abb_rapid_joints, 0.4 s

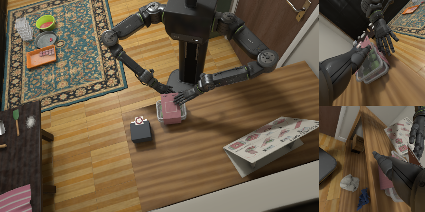R joints 87 45 -119 113 96 -28 -31, 403 -78 839, 0 0 -100, 3 100 0, 25, tips 47 87 63, 22 121 81, 4 129 86, -15 121 81, -33 103 71. L joints 93 54 -113 122 71 -32 14, 442 97 915, 2 -5 -100, -48 87 -5, 25, tips 47 -87 62, 23 -120 82, 3 -129 86, -15 -122 82, -33 -103 71. Torso joints 723. Base. Camera 1008 211 2049, -38 -21 -90, -31 95 -9
T_ROB_R: MoveAbsJ [87.4,44.9,-119.2,112.7,95.6,-28.2,-31.3], vmax, fine, tool0;
T_ROB_R: g_MoveTo 25.4;
T_ROB_R: Set_thumb [46.8,87.1,62.8];
T_ROB_R: Set_index [22.2,121.1,81.0];
T_ROB_R: Set_middle [3.5,129.0,86.0];
T_ROB_R: Set_ring [-15.3,121.4,81.4];
T_ROB_R: Set_little [-33.5,103.2,71.4];
T_ROB_L: MoveAbsJ [93.0,53.8,-112.6,121.5,71.4,-32.5,13.7], vmax, fine, tool0;
T_ROB_L: g_MoveTo 24.6;
T_ROB_L: Set_thumb [46.6,-87.3,62.4];
T_ROB_L: Set_index [22.8,-120.2,81.6];
T_ROB_L: Set_middle [3.2,-128.8,85.7];
T_ROB_L: Set_ring [-14.6,-121.6,81.7];
T_ROB_L: Set_little [-33.1,-103.0,71.2];
Set_torso [723.2];
Set_base [0.0,0.0,0.0];

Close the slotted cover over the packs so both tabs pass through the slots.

T_ROB_R: MoveAbsJ [87.4,44.8,-119.2,112.6,95.7,-28.2,-31.3], vmax, fine, tool0;
T_ROB_R: g_MoveTo 25.3;
T_ROB_R: Set_thumb [46.7,87.0,62.2];
T_ROB_R: Set_index [22.3,122.2,80.1];
T_ROB_R: Set_middle [4.4,129.0,85.8];
T_ROB_R: Set_ring [-14.8,120.9,82.2];
T_ROB_R: Set_little [-35.2,102.8,71.6];
T_ROB_L: MoveAbsJ [91.9,52.1,-112.3,121.2,68.2,-33.8,17.7], vmax, fine, tool0;
T_ROB_L: g_MoveTo 24.5;
T_ROB_L: Set_thumb [46.7,-87.3,62.4];
T_ROB_L: Set_index [22.9,-120.1,80.7];
T_ROB_L: Set_middle [3.3,-128.9,85.6];
T_ROB_L: Set_ring [-14.6,-121.7,81.6];
Set_base [-0.1,0.1,0.0];
